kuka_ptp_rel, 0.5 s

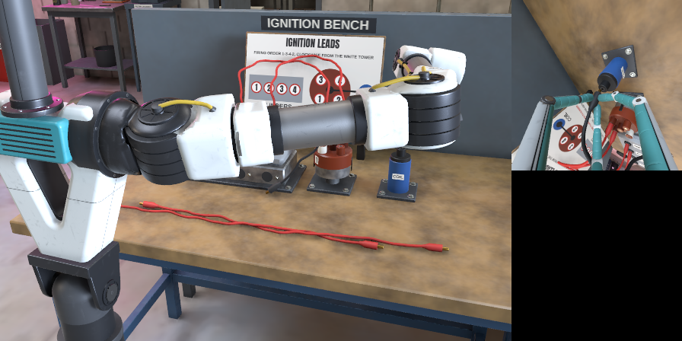R joints 110 73 -111 87 107 -48 -126, 706 -492 169, 57 30 -76, -65 74 -20, 12, tips 0 -14 197, 9 4 197, -11 8 198. Torso joints 366. Base. Camera -615 -610 699, 84 34 -43, 36 -93 -4

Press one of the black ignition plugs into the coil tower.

PTP_REL {A1 0.60, A2 -2.82, A3 -0.69, A4 -1.82, A5 -1.88, A6 -3.94, A7 4.87}
GRIP(0.0)
SET_thumb({thumb_x 0.0, thumb_y -1.8, thumb_z 0.9})
SET_index({index_x -3.5, index_y -0.5, index_z -1.9})
SET_middle({middle_x -2.1, middle_y 2.6, middle_z 1.6})
